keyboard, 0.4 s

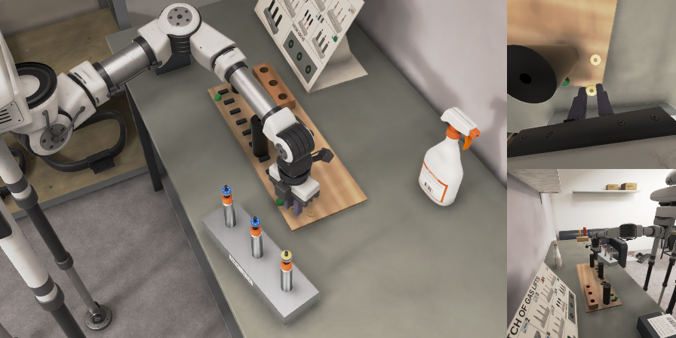R 43 1147 806, 0 100 0, 69 0 -72, 19. Base. Camera 1209, -3 78 63, 100 4 0

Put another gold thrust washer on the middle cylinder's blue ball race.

> a27 r81 s35 q7 x4
